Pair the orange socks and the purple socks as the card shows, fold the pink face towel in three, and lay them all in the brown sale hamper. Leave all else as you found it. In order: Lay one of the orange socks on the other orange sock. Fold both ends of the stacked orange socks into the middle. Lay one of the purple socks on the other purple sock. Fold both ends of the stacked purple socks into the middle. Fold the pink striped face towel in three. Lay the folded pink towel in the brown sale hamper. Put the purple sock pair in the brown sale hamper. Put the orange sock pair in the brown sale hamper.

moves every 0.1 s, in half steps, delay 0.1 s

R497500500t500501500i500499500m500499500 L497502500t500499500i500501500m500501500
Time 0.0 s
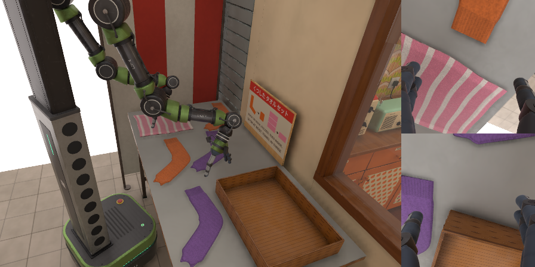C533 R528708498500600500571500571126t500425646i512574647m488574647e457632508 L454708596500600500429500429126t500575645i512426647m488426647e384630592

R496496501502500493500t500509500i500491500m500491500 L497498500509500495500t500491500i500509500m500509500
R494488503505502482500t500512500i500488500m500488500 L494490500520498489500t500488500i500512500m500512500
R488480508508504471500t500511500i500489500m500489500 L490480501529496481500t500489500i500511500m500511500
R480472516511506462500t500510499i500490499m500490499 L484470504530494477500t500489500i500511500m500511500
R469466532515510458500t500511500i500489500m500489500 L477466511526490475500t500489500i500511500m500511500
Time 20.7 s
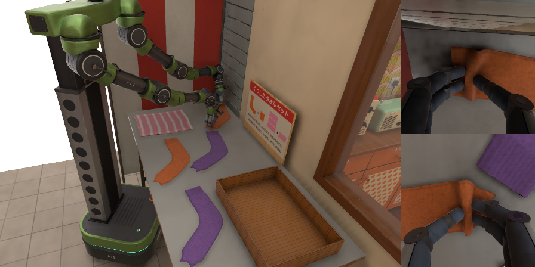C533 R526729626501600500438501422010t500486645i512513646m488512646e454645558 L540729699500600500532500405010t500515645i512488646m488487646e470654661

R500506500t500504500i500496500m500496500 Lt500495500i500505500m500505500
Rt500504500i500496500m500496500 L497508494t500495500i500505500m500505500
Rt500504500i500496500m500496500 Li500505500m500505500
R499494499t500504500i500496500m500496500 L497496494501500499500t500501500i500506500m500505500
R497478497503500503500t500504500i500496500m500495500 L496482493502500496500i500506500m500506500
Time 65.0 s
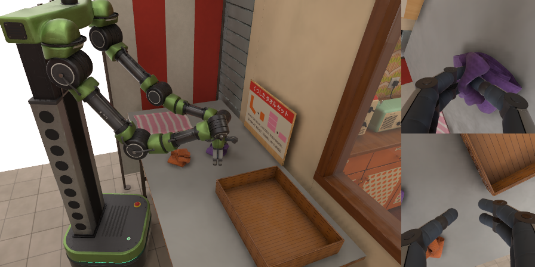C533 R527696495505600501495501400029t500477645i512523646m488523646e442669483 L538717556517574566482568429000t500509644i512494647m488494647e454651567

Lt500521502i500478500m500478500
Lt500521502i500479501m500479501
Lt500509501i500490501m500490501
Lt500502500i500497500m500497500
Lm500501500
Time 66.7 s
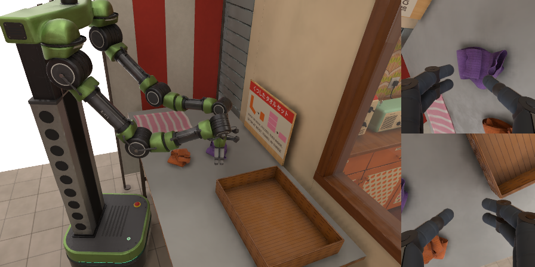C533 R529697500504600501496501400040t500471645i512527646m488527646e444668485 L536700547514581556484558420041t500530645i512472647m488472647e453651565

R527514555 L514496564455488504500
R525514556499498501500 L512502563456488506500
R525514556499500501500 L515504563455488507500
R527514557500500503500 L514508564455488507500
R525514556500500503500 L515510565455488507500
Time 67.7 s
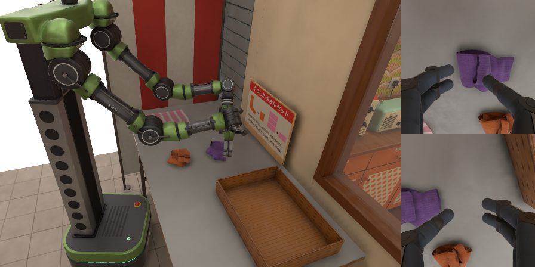C533 R540702521500600500498500400040t500471645i512527646m488527646e454659494 L542702570500600501497501400041t500529645i512472647m488472647e456656592

hold
hold
hold
B498503502
B493509510
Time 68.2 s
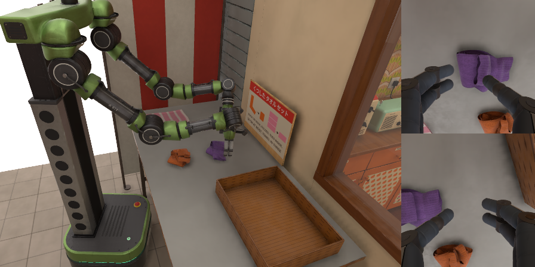C533 R540702522500600500498500400040t500471645i512527646m488527646e455658495 L542702570500600500497500400041t500529645i512472647m488472647e456656593

B484519520
L494498505499500499500 B475529531
B468538540
B463544547
B459548551
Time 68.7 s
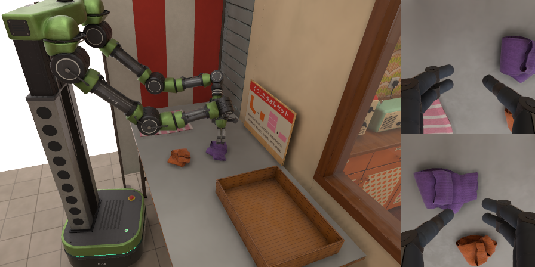C533 R530702552500600500508500400040t500471645i512527646m488527646e449658513 L526702601500600500508500400041t500529645i512472647m488472647e442656612

B457549553
B458548552
B461545549
B465540544
B471533537
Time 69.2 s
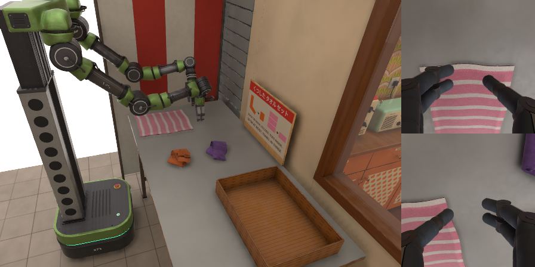C533 R502702606500600499526499404040t500471645i512527646m488527646e430658553 L489702654500600500526499403041t500529645i512472647m488472647e405656648

B479525528
B488516517
hold
hold
hold
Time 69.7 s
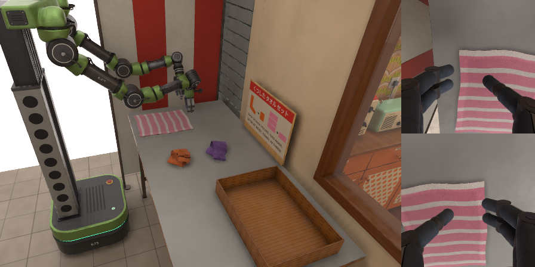C533 R489702625500600499533499406040t500471645i512527646m488527646e419658570 L473702671500600499533499406041t500529645i512472647m488472647e385656663

R497500497
hold
hold
hold
hold
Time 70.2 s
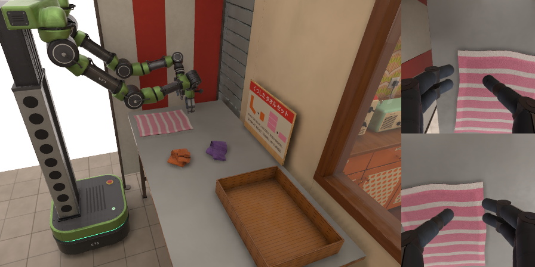C533 R489702625500600500533500406040t500471645i512527646m488527646e419658569 L473702671500600500533500405041t500529645i512472647m488472647e386656662

hold
hold
R499526496 L500526497
R502554493500502500500 L503556494
R503584489 L505586490500502500500
R505596490 L506598489
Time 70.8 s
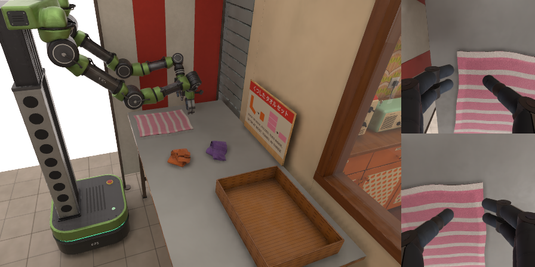C533 R490705624500600500533500406040t500471645i512527646m488527646e419658569 L474705670500600500533500405041t500529645i512472647m488472647e386656662

R502594493 L503594492
R500584494 L502584493
R499570496501500499500 L500570497
R500558497 L500558497
R499546499 L499546499
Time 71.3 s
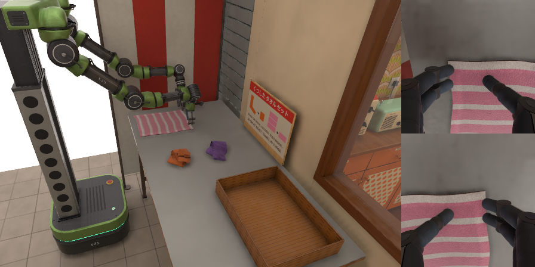C533 R490723623500600500532500405040t500471645i512527646m488527646e419658568 L475723669500600500532500405041t500529645i512472647m488472647e387654662

R499536499 L499536499
R499524499 L499524499
hold
hold
Ri500501501m500501501 L497506500
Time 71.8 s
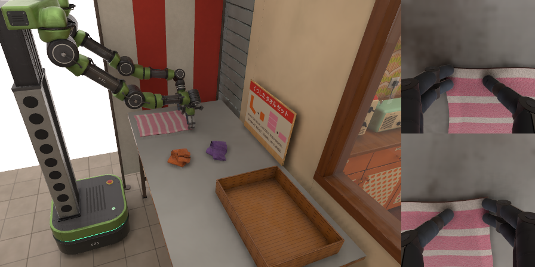C533 R491729623500600500532500405040t500471645i512527646m488527646e420657569 L475729669500600500532500405040t500529645i512472647m488472646e389652662

hold
Rt500500501
hold
R497506500t500504500i500495500m500495500 L499506499t500495500i500505500m500505500
R497506503t500505500 L499506496
Rt500505500m500495500 Li500505500
Rt500505500i500495500m500495500 Lt500495500i500505500m500504500
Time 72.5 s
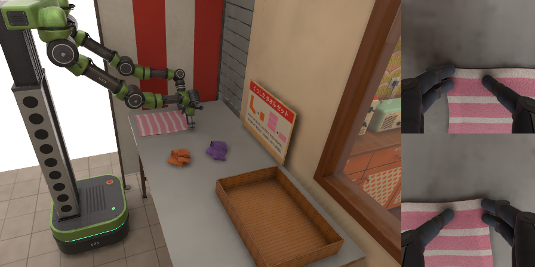C533 R491729623500600500532500405036t500472646i512525647m488525647e420657569 L475729669500600500532500405036t500527645i512475647m488474646e389652662

Rt500506500i500495500m500495500 Lt500495500i500505500m500504500
Rm500495500 Lt500495500i500505500m500504500
Rt500501499i500495500m500495500 Lt500499500i500505500m500504500
Ri500495500m500495500 Li500505500m500504501
Rm500495500 Li500505500m500504500
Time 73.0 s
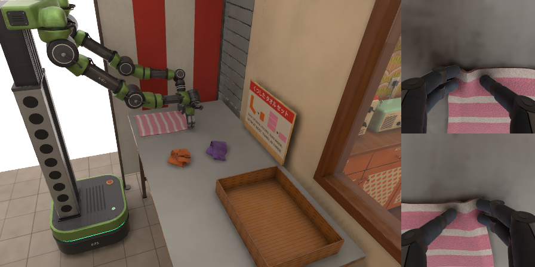C533 R490729623500600501532501405027t500475646i512519646m488519647e420657569 L475729668501600499532499405028t500525646i512481647m488479646e389652662

Ri500496500m500495500 Li500505500m500504500
Rt500499500i500496500m500495500 Li500505500m500505500
Ri500496500m500495500 Li500505500m500505500
Ri500496500m500495500 Li500505500
Ri500496500m500495500 Li500505500m500505500
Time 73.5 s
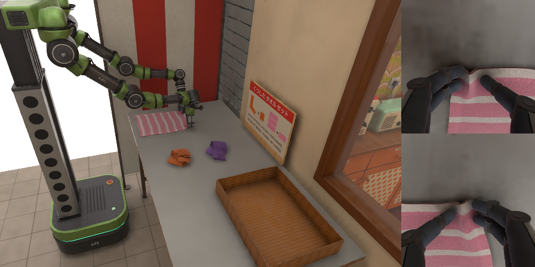C533 R491729623500600500532500405022t500474645i512513646m488513646e420657569 L475729668500600500532499405022t500526646i512488647m488485646e389652662

Ri500496500m500495500 Li500505500m500505500
Ri500496500m500495500 Li500505500
Ri500496500m500495500 Li500505500m500505500
Ri500496500m500495500 Li500505500m500504500
Rm500495500 Li500505500m500504501
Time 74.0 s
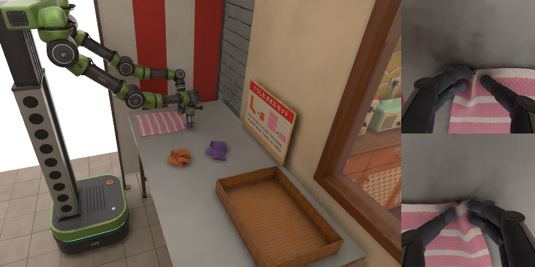C533 R491729623500600500532500405016t500474645i512507646m488506646e420657569 L475729668501600499532499405016t500526646i512494647m488491646e389652662

Ri500496500m500495500 Li500504500m500504501
R493502498500502497500i500497501 L493502498501500499500m500505500
R485492495502502496500i500497501 L485494495503500497500m500506500
R469480491503500492500i500501500 L469480491503500492500t500488496i500508496m500508496
R455462485505500487500t500512497i500493496m500492496 L457464486505500487500t500477491i500516491m500514492
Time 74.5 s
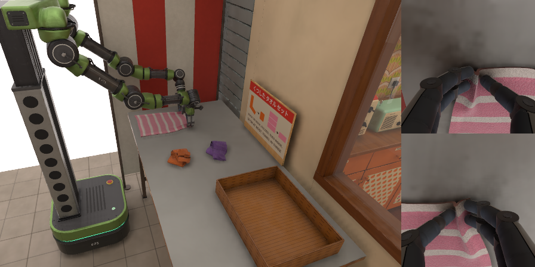C533 R490729623501600501532500405011t500473645i512502647m488501646e418659568 L475729668501600500532500405010t500526646i512499647m488497647e388654662

R440446480506500480500t500523491i500485491m500484491 L440444480506500480500t500470486i500522487m500520488
R424428475506500475500t500529487i500480488m500480487 L424428475509500475500i500519488m500518489
R412418471509500472500i500484491m500484491 L412418471509500472500
R405410469509500469500t500495504i500506505m500508504 L405410469511500471500
R415420471509500472500t500494506i500511506m500512505 L412418471509500472500
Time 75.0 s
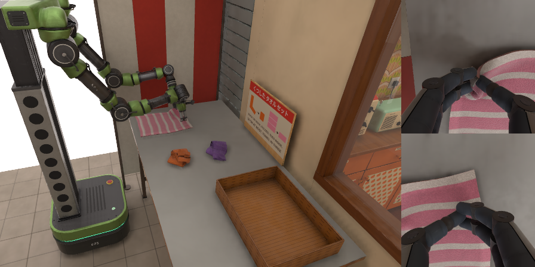C533 R479718619515599505532500405000t500488640i512493641m488492642e400674560 L464718665515599505532500405000t500518643i512503645m488502644e367672656

R441446481t500496505 L440446480m500517490
R471474489t500500502
Rt500504501
Rt500505500
Rt500505500i500501500
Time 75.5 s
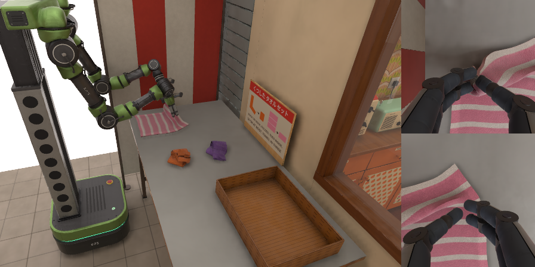C533 R468707616527596509532500405002t500485646i512503647m488503647e387680554 L453707661527596509532500405000t500518643i512503645m488502644e353679651

Rt500506500
Rt500506500
Rt500505500
Rt500510495i500492496m500493496
Rt500514492i500489494m500489494
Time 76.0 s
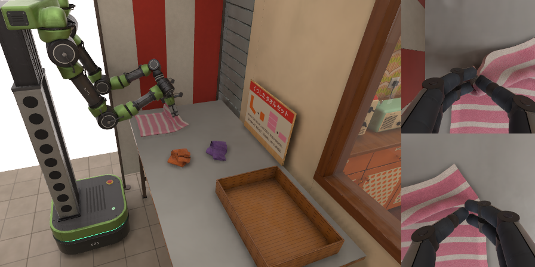C533 R468707616526596509532500405000t500493646i512504647m488504647e387680554 L453707661527596509532500405000t500518643i512503645m488502644e353679651

Rt500516490i500486493m500487493
Rt500515491i500487493m500487493
R506502503499500501500t500511494i500490495m500490495 L504506502500500503500
R524506508497500508500t500497498i500504499m500504499 L524516508497500508500
R545510513495500515500t500480502i500521502m500521502 L543530514495500515500
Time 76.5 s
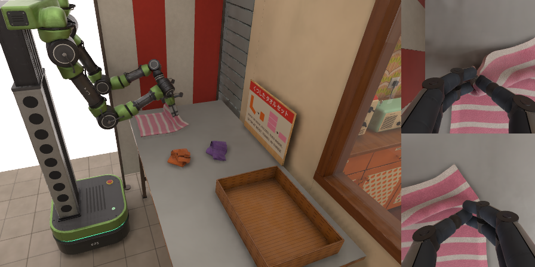C533 R469707616526596509532500405000t500497643i512501645m488501645e387680554 L454707661526596509532500405000t500518643i512503645m488502644e353679651

R560514517494500520500t500475502i500528502m500528502 L560542520494500520500
R569516520494500522500t500475503i500525502m500526502 L567550522494500522500
R567516522492500524500i500516500 L567556522494500522500
R562516519492500521500 L562556522492500521500
R556516516494500520500t500498500i500503500m500502500 L553556518494500520500
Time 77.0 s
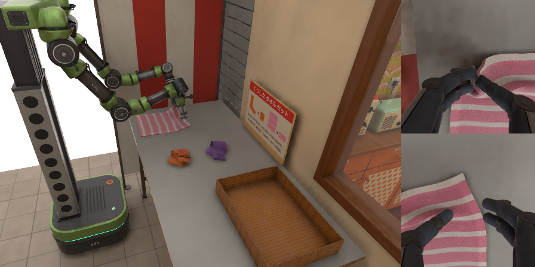C533 R481710620512599504532500405043t500469645i512529647m488530647e402673561 L466717665512599504532500405000t500518643i512503645m488501644e369671656

R548516513494500517500 L545552515494500517500
R538514511495500515500 L535548511494502514500
R527512508 L527538508495502510500
hold
R504504502499500501500 L504512502500500503500
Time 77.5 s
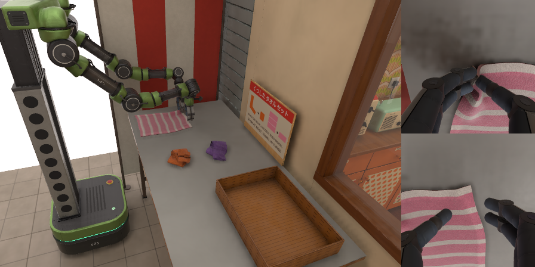C533 R489713622501600500532500405046t500468645i512531647m488531647e416661567 L474726668501600500531500405000t500518643i512503645m488501644e385657661

hold
hold
hold
R493520515t500502500i500497500m500497500
R488538528t500503499i500497499m500497499
R486554532t500509498i500493498m500493498
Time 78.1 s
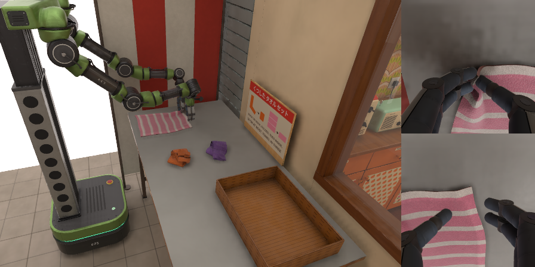C533 R490714622500600500532500405045t500469645i512531647m488530647e417660568 L474727668500600500531500405000t500518643i512503645m488501644e388654662

R489562524t500503500i500498500m500498500
R493560513t500506499i500494499m500495499
R496554507t500497501i500502501m500502501 L499500499
R497542503
R499534501t500496501
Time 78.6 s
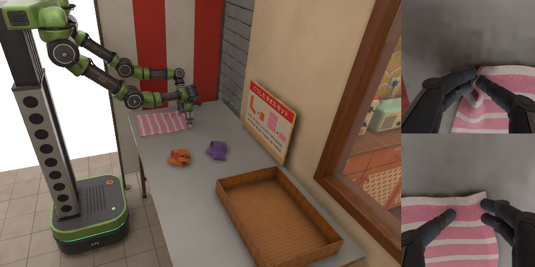C533 R488725627500600499532499405033t500475644i512525646m488525646e418659570 L474727668500600500531500405000t500518643i512503645m488501644e388654662

R497522500
hold
R499506499
Rm500501500
hold
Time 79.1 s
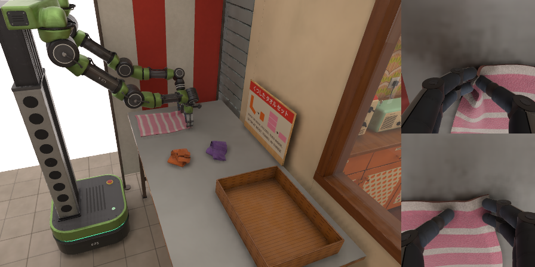C533 R488729627500600500532500405039t500472645i512528646m488527646e418658571 L474727668500600500531500405000t500518643i512503645m488501644e388654662

Rt500498500
Rt500504500i500495500m500496500
R497506500
R497506503
R496506504t500504500i500495500m500496500
R494506503t500504500i500495500m500496500
R494506503t500504500
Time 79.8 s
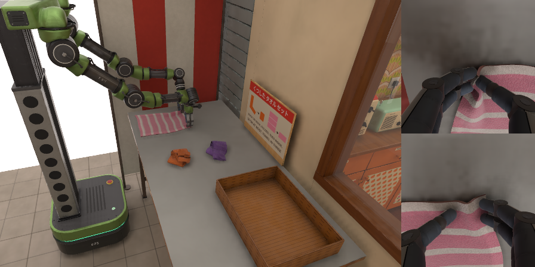C533 R488729628501600500532500405032t500475645i512524646m488524646e419658571 L474727668500600500531500405000t500518643i512503645m488501644e388654662

R494506503t500504500i500495500m500496500
R496506504t500504500i500496500m500496500
R496506504i500496500
R496506504t500504500i500496500m500496500
R494506503i500496501
